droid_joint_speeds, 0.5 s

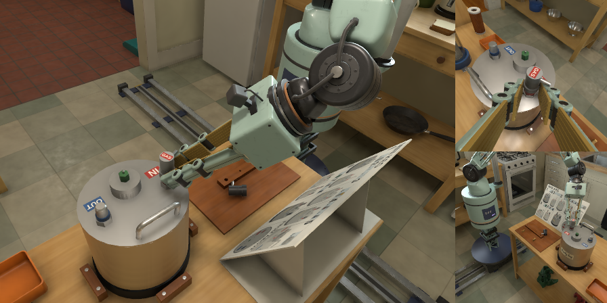R joints -32 42 104 -67 50 132, 839 227 252, 47 -54 -70, -74 -67 2, 30. Torso joints 148. Camera 1094 581 720, -54 -49 -69, -73 68 9

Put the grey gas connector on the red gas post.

[0.00, 0.00, 0.00, -0.01, 0.00, 0.01, 0.77, 0.000]
